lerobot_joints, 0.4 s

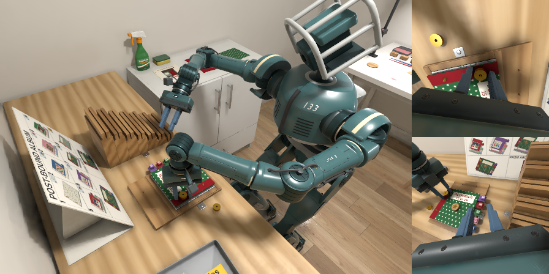R joints 79 69 -66 121 -104 52 21, 515 -200 146, 67 46 -58, 57 -82 0, 28. L joints 91 5 -80 55 -95 98 120, 568 24 51, 0 0 -100, 94 -33 0, 33. Torso joints 256. Base. Camera 775 483 749, -39 -63 -67, -86 51 2
{"right_j1.pos": 79.3, "right_j2.pos": 68.8, "right_j3.pos": -66.4, "right_j4.pos": 120.5, "right_j5.pos": -103.9, "right_j6.pos": 51.7, "right_j7.pos": 21.1, "right_grip.pos": 25, "left_j1.pos": 90.7, "left_j2.pos": 5.1, "left_j3.pos": -80.5, "left_j4.pos": 54.9, "left_j5.pos": -94.9, "left_j6.pos": 98.3, "left_j7.pos": 120.1, "left_grip.pos": 30, "t1.pos": 255.7, "forward.pos": 0.0, "left.pos": 0.0, "turn_left.pos": 0.0}

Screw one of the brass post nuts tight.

{"right_j1.pos": 79.3, "right_j2.pos": 68.8, "right_j3.pos": -66.4, "right_j4.pos": 120.5, "right_j5.pos": -103.9, "right_j6.pos": 51.7, "right_j7.pos": 21.1, "right_grip.pos": 25, "left_j1.pos": 90.3, "left_j2.pos": 4.7, "left_j3.pos": -79.9, "left_j4.pos": 54.2, "left_j5.pos": -95.3, "left_j6.pos": 98.7, "left_j7.pos": 163.0, "left_grip.pos": 15, "t1.pos": 255.7, "forward.pos": 0.0, "left.pos": 0.1, "turn_left.pos": 0.0}
